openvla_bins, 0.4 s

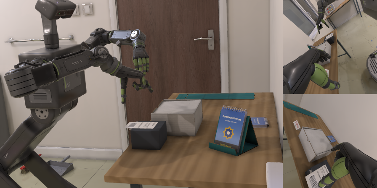R -15 5 1522, 27 92 29, 89 -35 29, 72, tips 15 -12 123, 15 105 123, 6 44 74, -10 40 66, -21 39 60. L -14 -96 1957, 7 100 2, -3 -2 100, 82, tips 15 2 124, 21 -95 126, 4 -95 125, -12 -96 121, -28 -96 107. Base. Camera 539, -7 -97 -23

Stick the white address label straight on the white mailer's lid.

127 128 128 128 128 128 190 128 128 128 128 128 128 128 128 128 128 128 128 128 128 128 127 128 128 128 128 128 218 128 128 128 128 128 128 128 128 128 128 128 128 128 128 128 115 128 96
